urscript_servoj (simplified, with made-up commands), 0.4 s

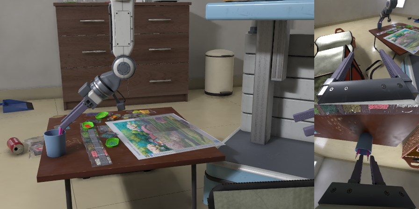R joints 41 81 98 14 -47 -8, 658 -579 104, 42 -61 -67, 77 63 -10, 20. L joints 23 85 122 99 73 -27, 582 62 182, 37 -87 -33, -92 -39 1, 80. Torso joints 423. Camera 1340 160 411, -82 -51 -25, -52 85 -1
right: servoj([0.7239, 1.4153, 1.7118, 0.2525, -0.8188, -0.1396])
right: rq_move(191)
left: servoj([0.3943, 1.4750, 2.1351, 1.7315, 1.2713, -0.4772])
left: rq_move(0)
set_torso([0.423])

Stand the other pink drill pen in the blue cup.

right: servoj([0.6691, 1.2430, 2.0593, 0.2742, -0.9874, -0.0863])
right: rq_move(16)
